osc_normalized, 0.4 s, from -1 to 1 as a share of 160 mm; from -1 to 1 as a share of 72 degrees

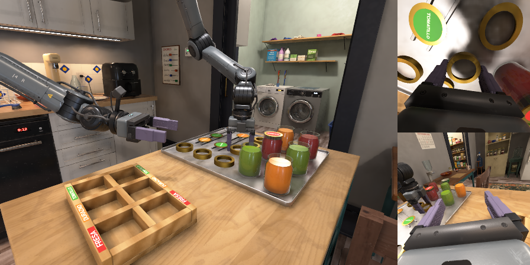R 320 93 171, 66 74 -10, 75 -67 0, 94. L 255 418 33, 0 0 -100, 68 73 0, 72. Base. Camera 809 -109 330, -81 50 -30, 52 86 1

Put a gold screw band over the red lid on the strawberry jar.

[0.000, 0.000, 0.000, 0.000, 0.000, 0.000, -1.00, 0.034, 0.034, 0.358, 0.001, 0.002, 0.249, -0.28, 0.000, 0.000, 0.000]
